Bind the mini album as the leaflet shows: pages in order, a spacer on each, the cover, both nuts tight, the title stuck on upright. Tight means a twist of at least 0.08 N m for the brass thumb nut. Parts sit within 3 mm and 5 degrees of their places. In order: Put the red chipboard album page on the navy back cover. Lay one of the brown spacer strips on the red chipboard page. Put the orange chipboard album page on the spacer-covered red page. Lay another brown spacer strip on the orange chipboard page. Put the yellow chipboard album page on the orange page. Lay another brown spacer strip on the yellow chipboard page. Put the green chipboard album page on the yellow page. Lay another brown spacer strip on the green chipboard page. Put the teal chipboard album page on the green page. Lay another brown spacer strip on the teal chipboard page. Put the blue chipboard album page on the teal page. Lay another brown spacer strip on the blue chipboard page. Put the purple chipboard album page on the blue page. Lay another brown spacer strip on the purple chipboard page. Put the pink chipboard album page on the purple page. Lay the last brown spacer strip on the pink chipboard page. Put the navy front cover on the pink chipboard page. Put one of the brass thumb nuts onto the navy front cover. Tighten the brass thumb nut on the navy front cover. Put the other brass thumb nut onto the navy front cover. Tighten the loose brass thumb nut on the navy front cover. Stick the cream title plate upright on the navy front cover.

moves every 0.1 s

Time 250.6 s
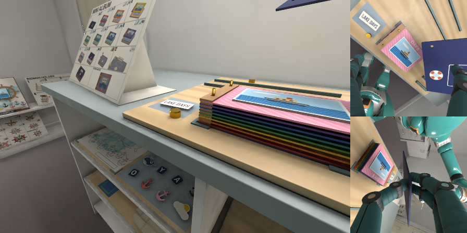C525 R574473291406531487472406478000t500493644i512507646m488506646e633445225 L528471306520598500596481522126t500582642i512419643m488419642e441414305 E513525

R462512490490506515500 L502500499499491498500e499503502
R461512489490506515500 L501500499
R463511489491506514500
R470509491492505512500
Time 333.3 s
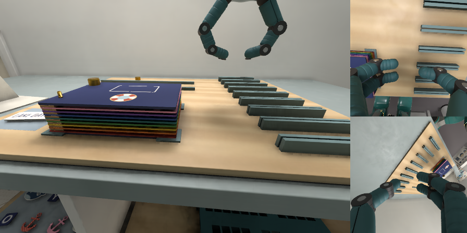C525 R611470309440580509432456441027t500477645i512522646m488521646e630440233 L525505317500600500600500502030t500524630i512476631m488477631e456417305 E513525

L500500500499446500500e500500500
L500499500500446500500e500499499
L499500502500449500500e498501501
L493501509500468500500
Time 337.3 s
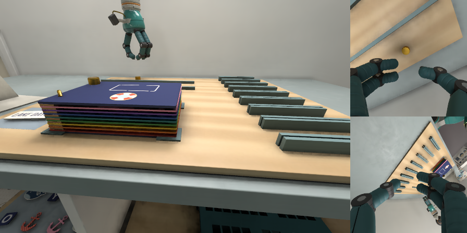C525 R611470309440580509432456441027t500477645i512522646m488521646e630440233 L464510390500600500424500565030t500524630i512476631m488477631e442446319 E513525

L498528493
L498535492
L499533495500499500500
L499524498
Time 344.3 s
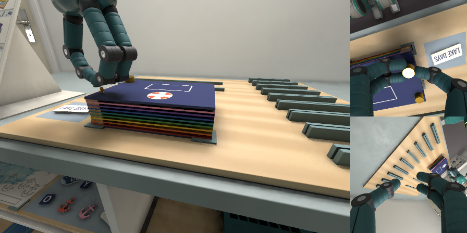C525 R611470309440580509432456441027t500477645i512522646m488521646e630440233 L471512301500600500415500553011t500517630i512489630m488488630e402424299 E513525

L500504500
L500504500
L500503500
L500503500
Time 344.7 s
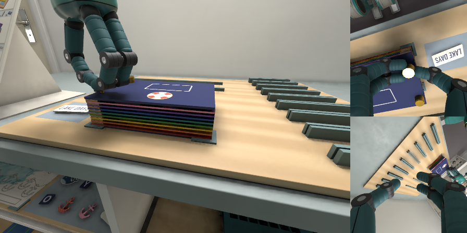C525 R611470309440580509432456441027t500477645i512522646m488521646e630440233 L471514301500600500415500553011t500517630i512489630m488488630e402425299 E513525

L500503500
L500503500
hold
L500501500
hold
hold
Lt500497498i500502500
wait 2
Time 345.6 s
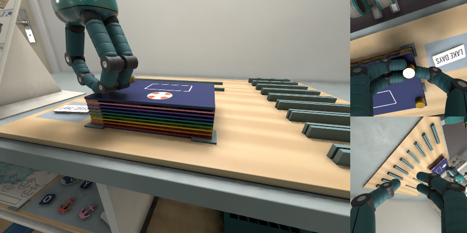C525 R611470309440580509432456441027t500477645i512522646m488521646e630440233 L471515301500600500415500553011t500517630i512489630m488489630e402425300 E513525

L500501500500522499500t500496498i500502499m500503499
L500501500500544499500t500493497i500504498m500505498e498502500
L500501500500553500500t500492496i500505497m500505497
L501501500501554500500i500506497m500506497
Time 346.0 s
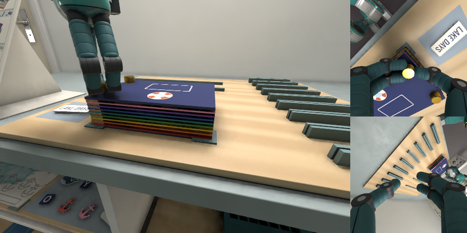C525 R611470309440580509432456441027t500477645i512522646m488521646e630440233 L471515301500600499453501588009t500516629i512490630m488490630e402426300 E513525

L500501500501554500500i500506498
L500500499501553500500e499503501
L500500500500553500500i500505498
L500500500500554500500e499502501
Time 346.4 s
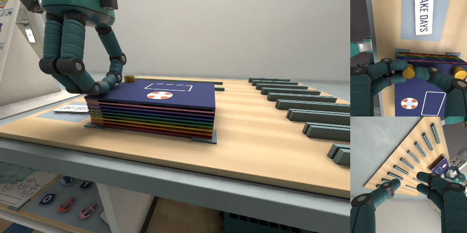C525 R611470309440580509432456441027t500477645i512522646m488521646e630440233 L471515301500600499531501595008t500516629i512490630m488490629e401428301 E513525

L500500500500554499500
L500500499501554499500
L500500500501553499500e499502500
L500500500501553500500
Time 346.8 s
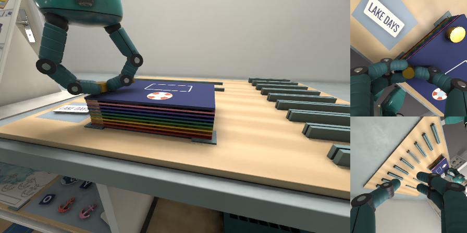C525 R611470309440580509432456441027t500477645i512522646m488521646e630440233 L471515301500600499590500544008t500516629i512490630m488490629e400430301 E513525

L500499500501554500500
L500499500500554500500e498504501
L500500500500553499500
L500499500500554499500e500503500
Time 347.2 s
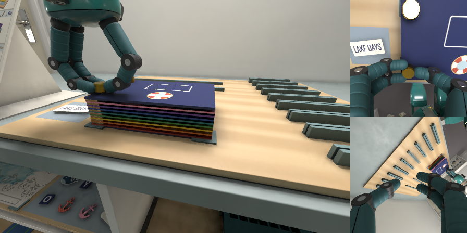C525 R611470309440580509432456441027t500477645i512522646m488521646e630440233 L471515301500600499594500466008t500516629i512490630m488490630e400432302 E513525

L500499500501554499500
L500500500501554500500e499502501
L500500500500554500500
L500499500500553500500e499501500
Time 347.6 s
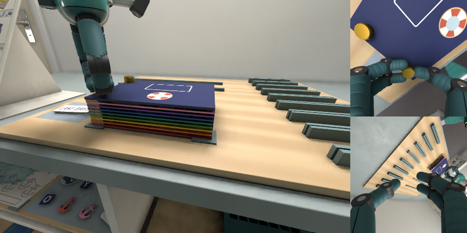C525 R611470309440580509432456441027t500477645i512522646m488521646e630440233 L471515301500600500541500409008t500516629i512490630m488490630e399433302 E513525

L499499500500553499500
L500500500500554499500
L500500500500554500500e499502501
L500499500500553500500
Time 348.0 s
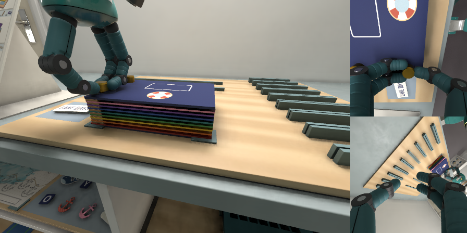C525 R611469309440580509432456441027t500477645i512522646m488521646e630440233 L471515301500600499463499407008t500516629i512490630m488490630e399434302 E513525

L500499500500553499500e500502500
L500500500500554499500
L500499500501554499500e500502500
L500499500501550500500
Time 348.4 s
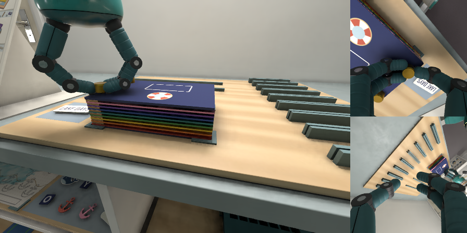C525 R611470309440580509432456441027t500477645i512522646m488521646e630440233 L471515301501600499408500462008t500516629i512490630m488490630e398435302 E513525

L500499500500532500500
hold
hold
hold
hold
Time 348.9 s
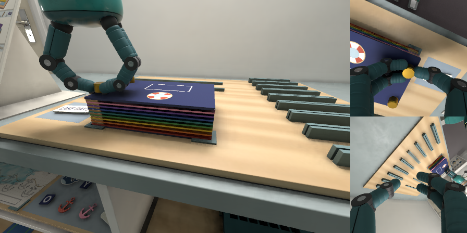C525 R611470309440580509432456441027t500477645i512522646m488521646e630440233 L471515301500600499401500489008t500516629i512490630m488490630e398436302 E513525

hold
Lt500494497i500504498m500504499
Lt500498499i500502500m500502500
Lt500501500i500499500m500499500
L500500499t500502500i500498500m500498500
Lt500503499i500497499m500497499
Lt500504499i500496499m500496499
L500500500i500494500m500494500
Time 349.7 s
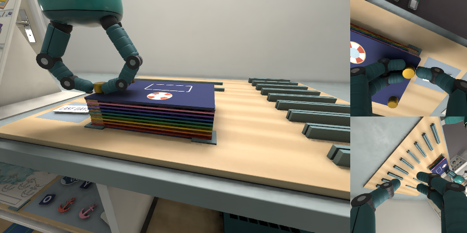C525 R611470309440580509432456441027t500477645i512522646m488521646e630440233 L471515301500600499401500489017t500520629i512486630m488486630e398436302 E513525

Lt500501500m500494500
Lt500499501m500497501
hold
L500500500500498500500t500499500i500499500
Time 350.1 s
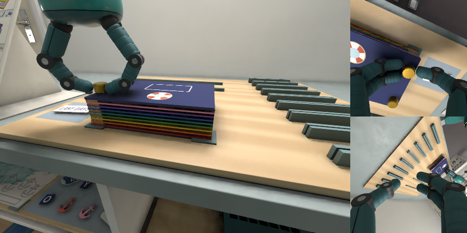C525 R611470309440580509432456441027t500477645i512522646m488521646e630440233 L471515301500600499401500488021t500520630i512482630m488482631e398436303 E513525

L500500500500481500500
L500499500500461501500e501495499
L500499500500451501500
L500499500500448500500
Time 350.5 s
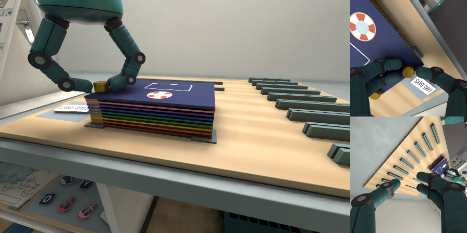C525 R611469309440580509432456441027t500477645i512522646m488521646e630440233 L471514301500600499423500436021t500520629i512482630m488482631e398435302 E513525

L500499500500448500500e500494498
L500499500500448500500
L500499500499448500500
L500500500499448500500e501497499
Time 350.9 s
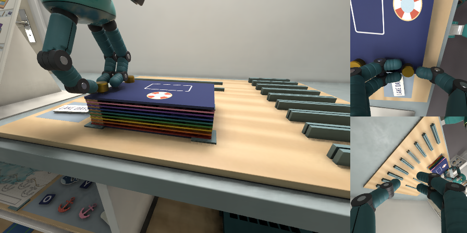C525 R611470309440580509432456441027t500477645i512522646m488521646e630440233 L471514301501600499490499401021t500520629i512482630m488482631e398434302 E513525

L500500500500448501500
L500500500500448501500
L500500500500448500500e501497499
L500500500500449500500
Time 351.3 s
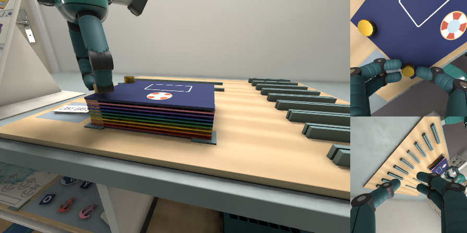C525 R611470309440580509432456441027t500477645i512522646m488521646e630440233 L471514301500600500563500422021t500520629i512482630m488482631e399432301 E513525

L500500500499449500500
L500500500499448500500e502495498
L500500500500448501500
L500499500500448501500
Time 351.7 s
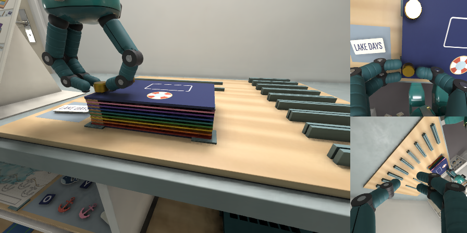C525 R611470309440580509432456441027t500477645i512522646m488521646e630440233 L471514301500600500599500488021t500520629i512482630m488482631e400430301 E513525

L500500500500448500500
L500500500499448500500e502494498
L500500500499448500500
L501500500500448501500
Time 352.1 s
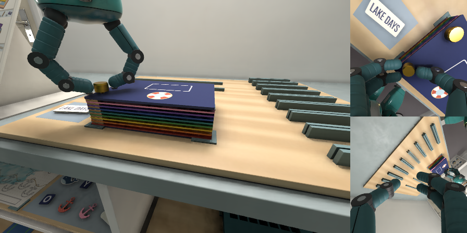C525 R611470309440580509432456441027t500477645i512522646m488521646e630440233 L471514301501600499579500561021t500520629i512482630m488482631e400429300 E513525

L500500500500448501500
L500500500499448500500e502495498
L500500500499448500500
L500500500500448501500
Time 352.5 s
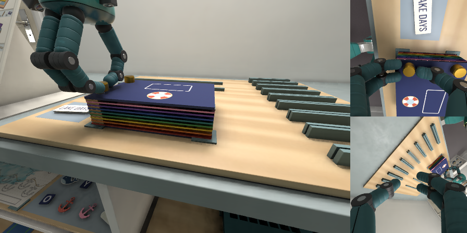C525 R611470309440580509432456441027t500477645i512522646m488521646e630440233 L471514301500600499513501599021t500520629i512482630m488482631e401427300 E513525

L500500500500448501500e502495499
L500500500500448500500
L500500500499449500500
L500500500499448500500e502494498
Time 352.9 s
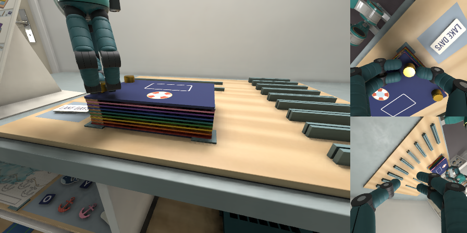C525 R611469309440580509432456441027t500477645i512522646m488521646e630440233 L471514301500600499440501580021t500520629i512482630m488482631e401426300 E513525

L500500500499448500500
L501500500500451501500
L500500500500467501500
L500500500500487500500
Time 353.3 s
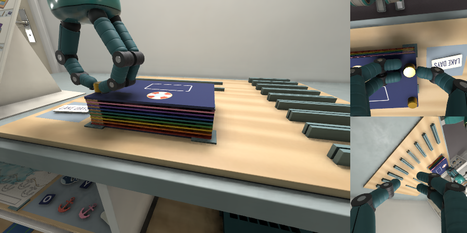C525 R611470309440580509432456441027t500477645i512522646m488521646e630440233 L471514301500600500406500534021t500520629i512482630m488482631e403424299 E513525

hold
hold
Lt500495500i500505500m500505500
hold
Lt500501500i500505500m500505500
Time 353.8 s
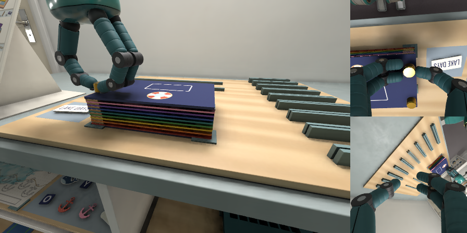C525 R611470309440580509432456441027t500477645i512522646m488521646e630440233 L471514301500600499406500534016t500518630i512485630m488485631e402424299 E513525

Lt500502500i500505500m500505500
Li500505500m500505500
Li500505500m500505500
Li500505500m500500499
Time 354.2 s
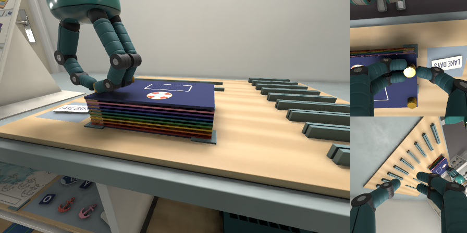C525 R611470309440580509432456441027t500477645i512522646m488521646e630440233 L471514301500600499406501534013t500520630i512490631m488490631e402424299 E513525

Lt500495498i500501499m500502498
L499500500t500492497i500502498m500504498
Lm500505498
L500500500500510500500t500493497i500504497m500506497
L500500500500530500500i500505497e500502501
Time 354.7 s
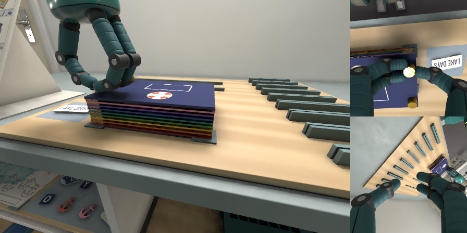C525 R611470309440580509432456441027t500477645i512522646m488521646e630440233 L471514301500600499408500539011t500518630i512490631m488489631e402424299 E513525

L500500500500545500500
L500500500501551500500m500507497e498503501
L500500500501552499500t500493497i500506497
L500500500500552499500t500492496m500508497e498504501
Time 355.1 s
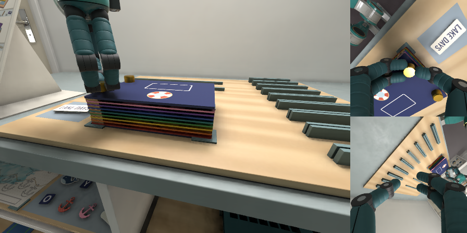C525 R611469309440580509432456441027t500477645i512522646m488521646e630440233 L471514301500600500456501590011t500518630i512490631m488489631e401426300 E513525

L500500500500552500500i500507496m500508496
L500500500501552500500
L501500500501552499500e499502500
L501500500501552499500
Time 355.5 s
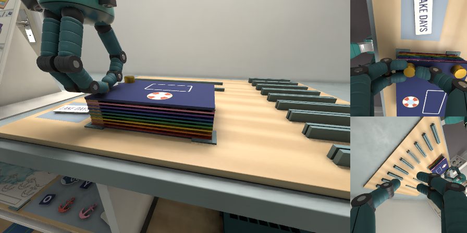C525 R611470309440580509432456441027t500477645i512522646m488521646e630440233 L471514301500600499532501595011t500518630i512490630m488490631e400428300 E513525

L501500500501552500500
L501500500501552500500e500503502
L501500500500552500500
L501500500500552499500
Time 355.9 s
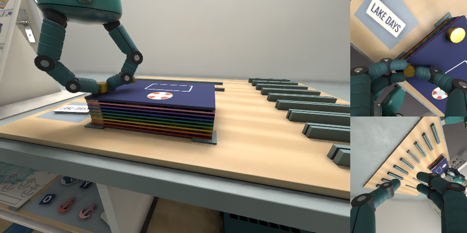C525 R611470309440580509432456441027t500477645i512522646m488521646e630440233 L471514301500600499589501545011t500518630i512490631m488490631e400430301 E513525

L501500500501552499500e499502500
L501500500501552499500
L501500499501552499500
L501500499500552499500e499501500
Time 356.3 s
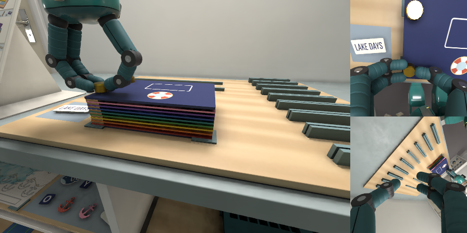C525 R611470309440580509432456441027t500477645i512522646m488521646e630440233 L471514301500600500595500470011t500518630i512490631m488489631e399431301 E513525

L501500499500552500500
L501500499500552500500
L500500499500552499500
L500500499500552499500e498502500
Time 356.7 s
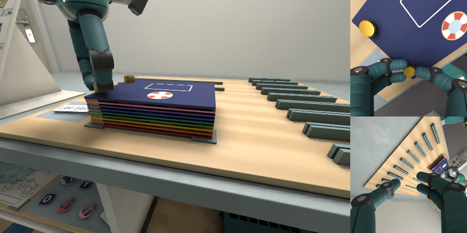C525 R611469309440580509432456441027t500477645i512522646m488521646e630440233 L471514301500600499547499412011t500518630i512490631m488489631e399433302 E513525

L500500499500552499500
L500500499500552500500
L499500499500552500500e498501500
L499500499500552499500
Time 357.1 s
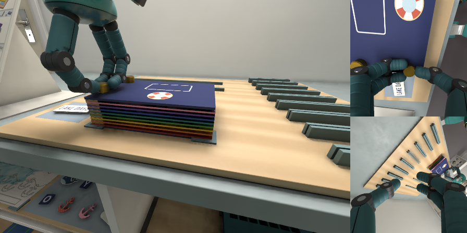C525 R611470309440580509432456441027t500477645i512522646m488521646e630440233 L471514301500600499471499404011t500518630i512490631m488489631e399433302 E513525

L499500499500552499500
L499500499500552500500e498503501
L499500499500552500500
L498500500500552500500
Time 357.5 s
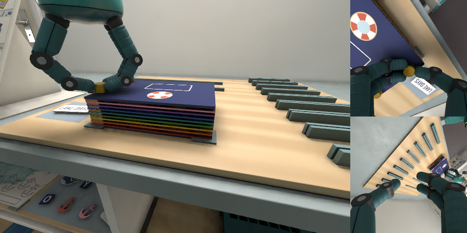C525 R611470309440580509432456441027t500477645i512522646m488521646e630440233 L471514301500600500412500452011t500517630i512490631m488489631e398435302 E513525

L498500500500542500500e499500499
L499500500500522500500
hold
Lt500493496i500506496m500507496
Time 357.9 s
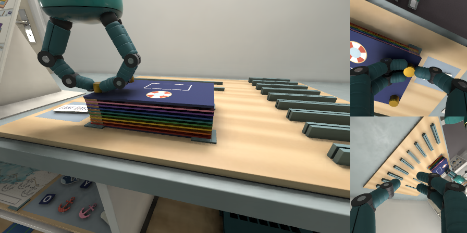C525 R611469309440580509432456441027t500477645i512522646m488521646e630440233 L471514301500600499401500489011t500517630i512490631m488489631e398435302 E513525

hold
Lt500496498i500504498m500504498
Lt500499500i500501500m500501500
Lt500501500i500499500m500499500
Lt500503500i500497500m500497500
Lt500504500i500496500m500496500
Lt500504499i500493499m500493499
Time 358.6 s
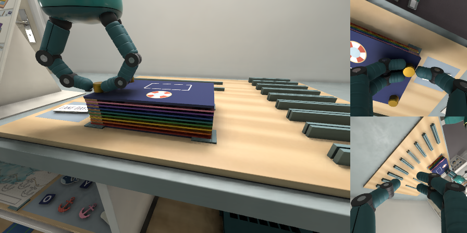C525 R611469309440580509432456441027t500477645i512522646m488521646e630440233 L471514301500600499401500489017t500520630i512487631m488486631e398435302 E513525

Lt500501499
Lt500498500m500497500
Lm500499500
hold
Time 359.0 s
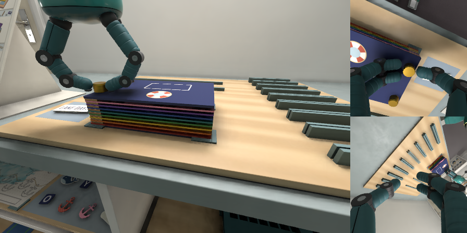C525 R611469309440580509432456441027t500477645i512522646m488521646e630440233 L471514301500600499401500489022t500520630i512481630m488481631e398435302 E513525

L500500500500491500500
L500500500500470500500
L500500500500454500500
L499500499500449500500e499496498
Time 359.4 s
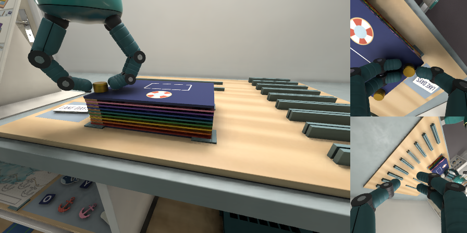C525 R611469309440580509432456441027t500477645i512522646m488521646e630440233 L471514301500600500417500444021t500520630i512481630m488482631e398435302 E513525

L499500499499449500500
L500499500499448501500
L500500500499448501500e502496500
L500500500500448500500
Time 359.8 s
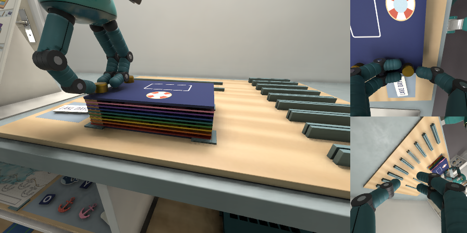C525 R611470309440580509432456441027t500477645i512522646m488521646e630440233 L471514300500600499481499402021t500520630i512481630m488482631e398434302 E513525

L500500500500448500500
L500500500500448500500e503497499
L500500500500448501500
L500500500500448501500
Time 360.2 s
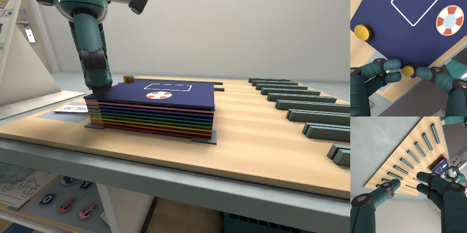C525 R611470309440580509432456441027t500477645i512522646m488521646e630440233 L471514301500600500555500417021t500520630i512481630m488482631e399432301 E513525

L500500500499448500500e501495498
L500500500499448500500
L500500500500448500500
L500500500500449501500e502497500
